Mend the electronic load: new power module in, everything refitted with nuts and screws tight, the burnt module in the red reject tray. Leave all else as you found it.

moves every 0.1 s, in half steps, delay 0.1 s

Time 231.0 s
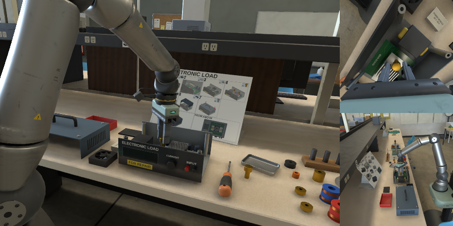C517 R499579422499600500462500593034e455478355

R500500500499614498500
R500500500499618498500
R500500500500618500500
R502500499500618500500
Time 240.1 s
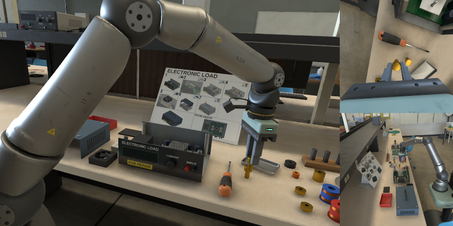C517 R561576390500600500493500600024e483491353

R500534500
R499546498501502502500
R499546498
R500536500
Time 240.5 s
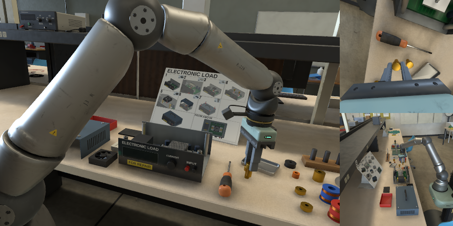C517 R561582390500600500494500600024e485492354

R498524501
R500516500
R500514500
hold
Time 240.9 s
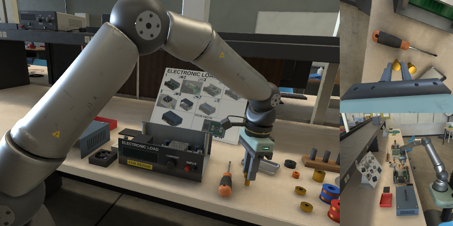C517 R561589390500600500494500600024e487493354

R500502500500500500515
hold
hold
hold
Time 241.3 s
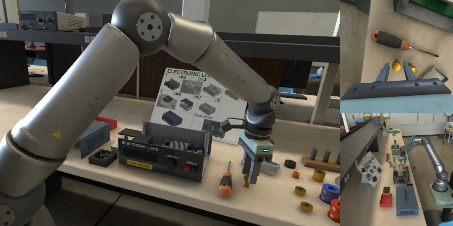C517 R561590390499600500494500600039e487494354

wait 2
R500474500
R500446500
R500420500
R495412503500500500534
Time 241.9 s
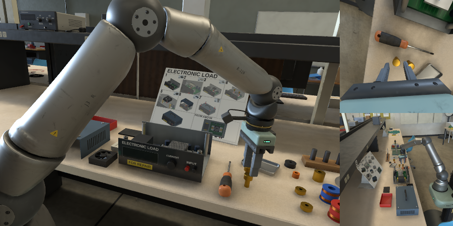C517 R561582390500600500494500600039e485492354

R470428517500506500500
R443458534500512500500
R422484546500518500500
R411496550498520501500
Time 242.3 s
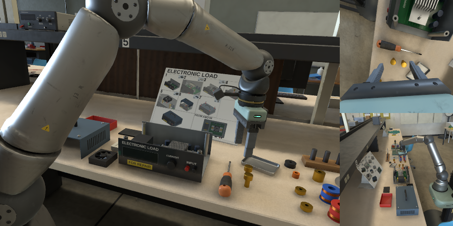C517 R553569395500600501500499600073e477487353

R407498552498520501500
R408500553501520502500
R407500552501520502500
R408500553500520500500
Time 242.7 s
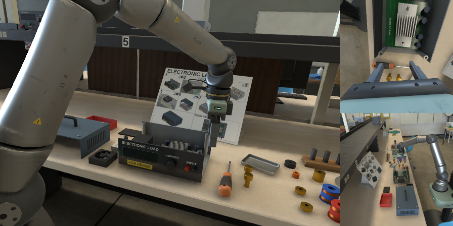C517 R533568406500600501516500599073e465482354

R414498550500520500500
R421498544501518502500
R442500532501512502500
R463500520500508500500
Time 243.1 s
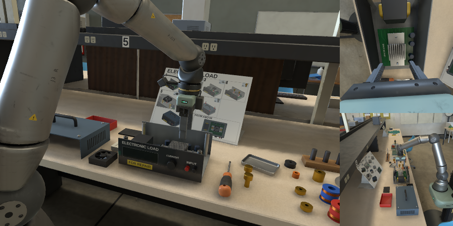C517 R515568416500600501530499596073e456479355

R483500510
hold
hold
hold
R500526500
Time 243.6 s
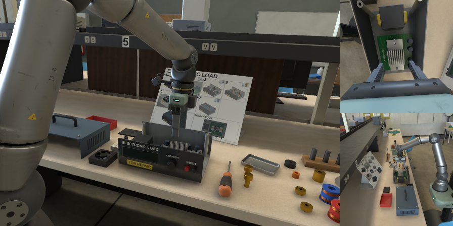C517 R511568418500600501532499595073e454478355

R500552500498500501500
R500562500
R499558498
R499548498
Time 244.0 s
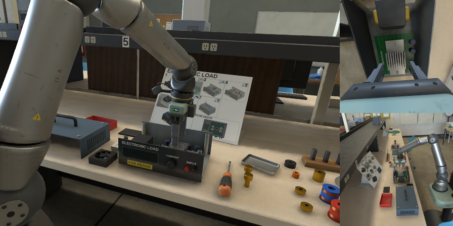C517 R511577418499600500532500595073e457480357

R500536500
R500518500
R500506500
hold
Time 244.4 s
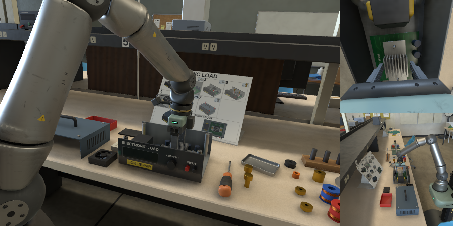C517 R511585418499600500532500595073e460481359

R500500500500500500460
R500500500500500500460
R500500500500500500460
R500500500500500500490
